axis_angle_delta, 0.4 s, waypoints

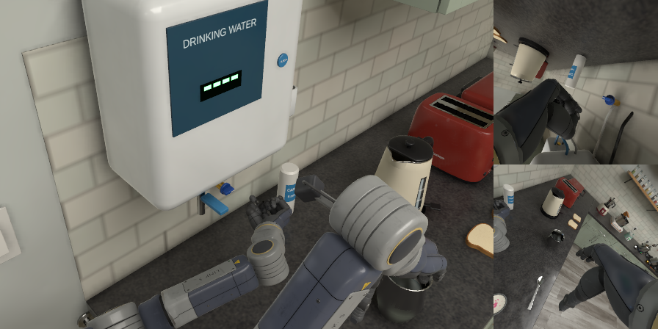R 575 -94 419, 0 0 -100, 100 0 0, 96, tips 15 -12 123, 21 106 124, 4 106 125, -13 107 122, -28 104 102. L 756 322 199, 30 94 15, -79 16 59, 0, tips 21 -44 80, 17 -47 124, 6 -44 75, -10 -40 66, -22 -38 60. Camera 142 -247 932, 57 56 -60, 72 -69 4

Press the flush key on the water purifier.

right position: 0.0 0.0 0.0; rotation: 0.37 -0.85 -0.37 0.1
left position: 0.0 -5.7 8.2; rotation: -0.36 -0.88 -0.31 8.4; thumb: 0.0 -0.1 0.1; index: 0.0 -0.1 0.1; middle: 0.0 0.0 0.0; ring: 0.0 0.0 0.0; little: 0.0 0.0 0.1
